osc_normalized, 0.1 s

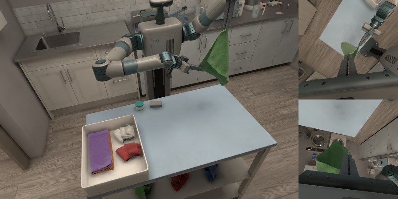R 462 108 1116, -17 85 -49, -98 -17 4, 3. L 534 196 1390, 1 0 -100, -70 -71 0, 4. Base. Camera 1363 -392 1761, -74 15 -66, 26 96 -7

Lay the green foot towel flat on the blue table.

[-0.004, -0.033, 0.016, -0.040, 0.009, -0.001, 1.00, 0.004, 0.016, -0.009, 0.002, 0.000, 0.113, 0.91, 0.000, 0.000, 0.000]
